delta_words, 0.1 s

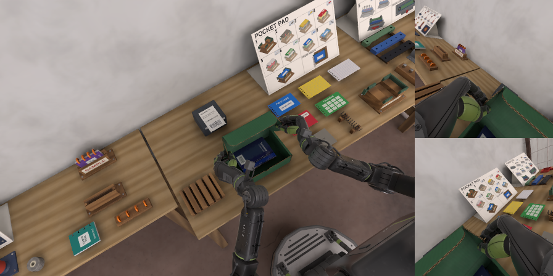R 144 904 511, -76 49 42, 49 0 87, 2, tips 16 39 125, 20 57 126, 3 55 126, -12 51 121, -28 51 109. L -59 904 401, 8 50 86, 100 1 -10, 2, tips 16 -39 125, 18 -57 126, 4 -54 125, -12 -49 121, -27 -52 109. Base. Camera 1070, -13 88 46, 99 15 0

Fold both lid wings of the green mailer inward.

R left 4 down 1 near 9 ccw 3 open 21t500484499i500514499m500514500r500518501l499517501 L right 9 down 1 near 1 cw 3 open 21t500515499i500485499m500485500r499481500l500483500 B500500500
